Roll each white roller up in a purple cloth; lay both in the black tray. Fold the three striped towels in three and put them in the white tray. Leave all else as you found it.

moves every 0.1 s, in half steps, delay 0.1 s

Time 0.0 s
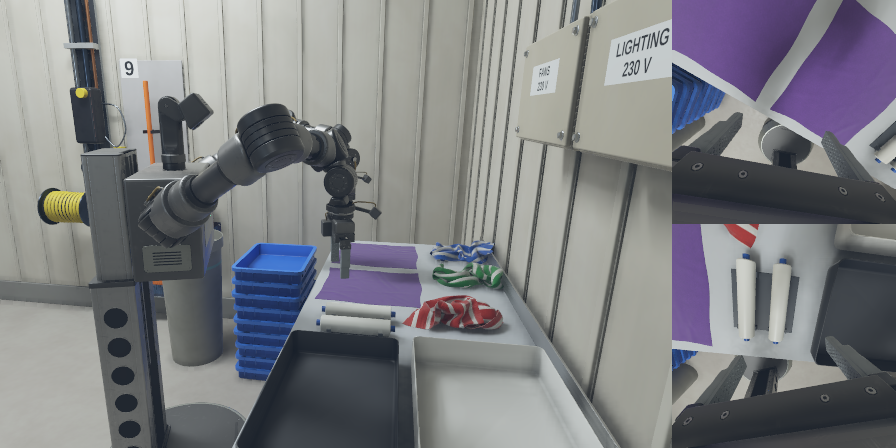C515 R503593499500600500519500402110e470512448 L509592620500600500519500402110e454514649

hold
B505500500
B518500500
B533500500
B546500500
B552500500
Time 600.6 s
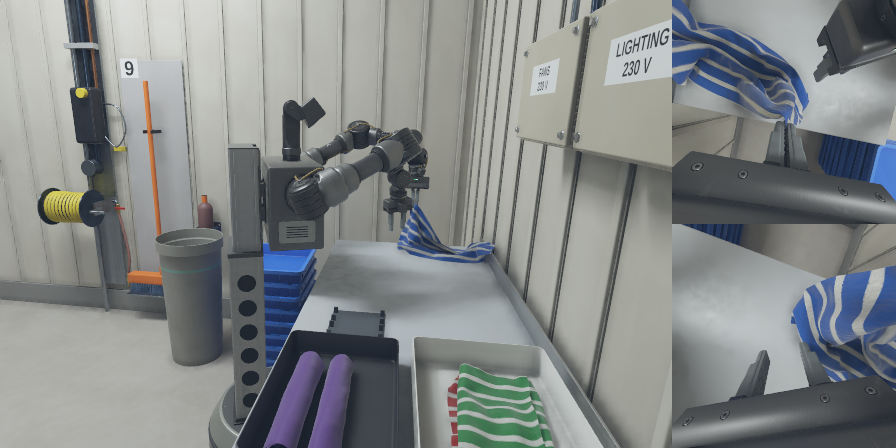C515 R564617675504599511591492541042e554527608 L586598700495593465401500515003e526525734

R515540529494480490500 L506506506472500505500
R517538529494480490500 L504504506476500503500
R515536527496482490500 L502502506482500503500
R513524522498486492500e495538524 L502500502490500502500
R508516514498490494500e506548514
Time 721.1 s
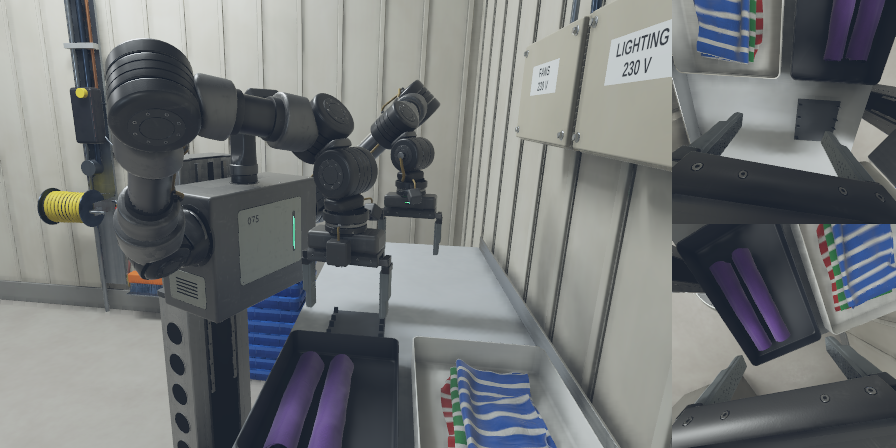C515 R502575407502600500594498465110e444496381 L541575484501600500405501531110e552494546

hold
hold
hold
hold
hold
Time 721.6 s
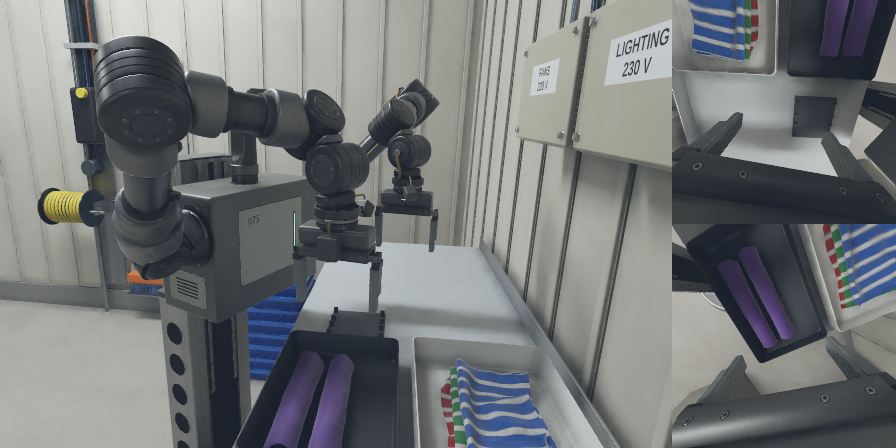C515 R501574407501600500594500465110e443496381 L540575485501600500405501532110e552494547

hold
hold
R500498500
hold
hold
hold
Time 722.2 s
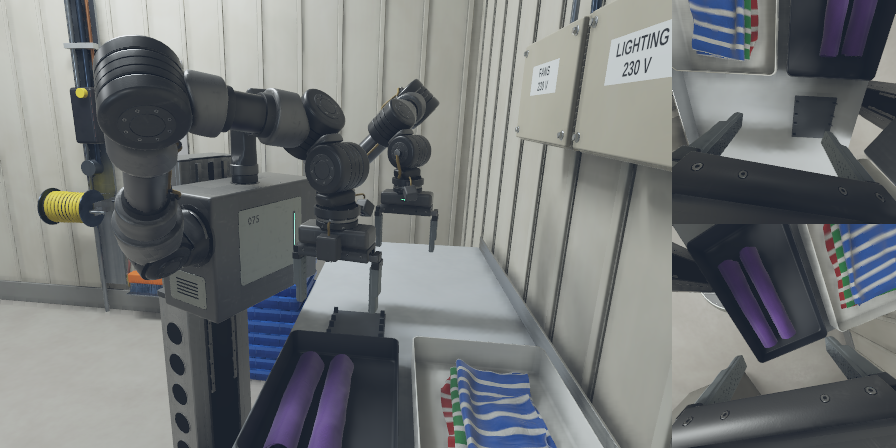C515 R501574407501600500594500465110e443495381 L540575485501600500405501532110e552494547

hold
hold
hold
hold
hold
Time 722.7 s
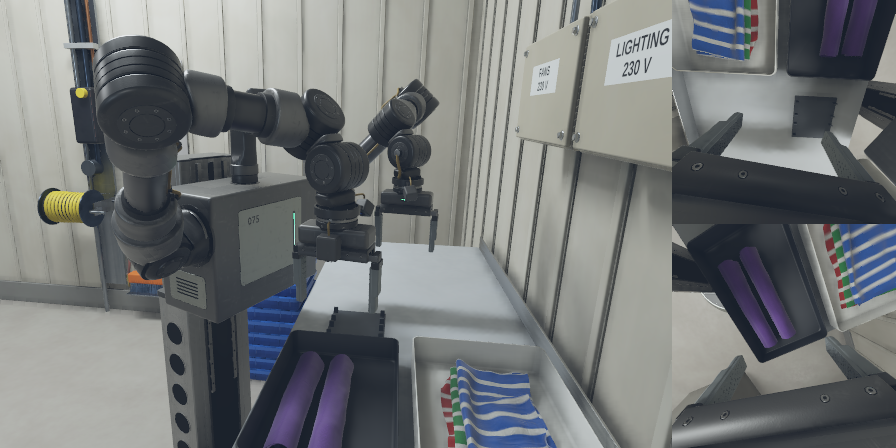C515 R501574407501600500594500465110e443495381 L540575485501600500405501532110e552494547

hold
hold
hold
hold
hold
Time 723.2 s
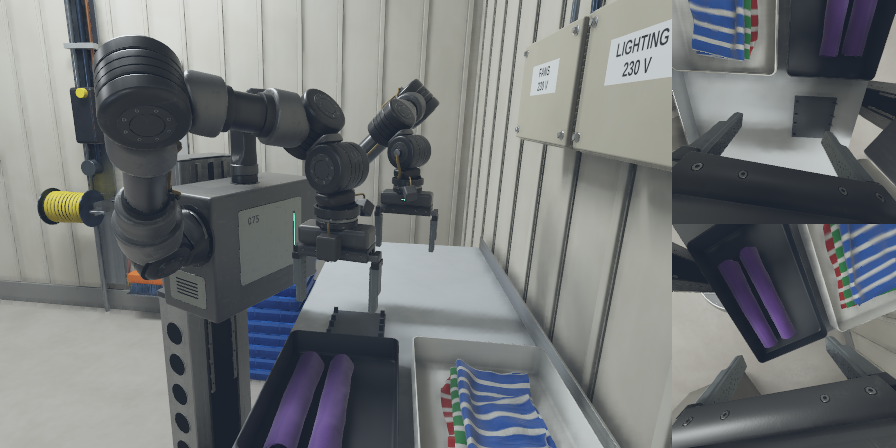C515 R501574407501600500594500465110e443495381 L540575485501600500405501532110e552494547

done
